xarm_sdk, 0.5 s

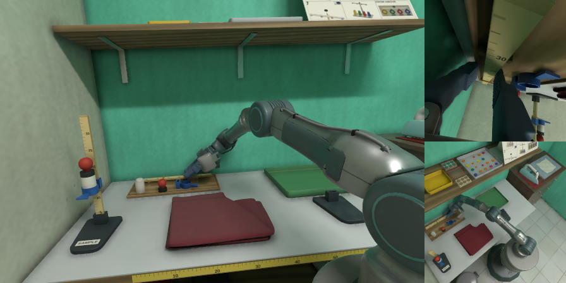R 831 153 831, 19 74 -64, -97 24 0, 33. Base. Camera -111 369 1196, 92 -34 -21, -35 -93 -4
arm.set_servo_cartesian([831.0, 153.3, 830.7, -179.8, 50.0, -103.9])
arm.set_gripper_position(313)
base.move(0.0, 0.0, 0.0)

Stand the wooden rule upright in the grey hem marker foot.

arm.set_servo_cartesian([831.2, 153.1, 830.7, -179.5, 50.0, -103.7])
arm.set_gripper_position(1)
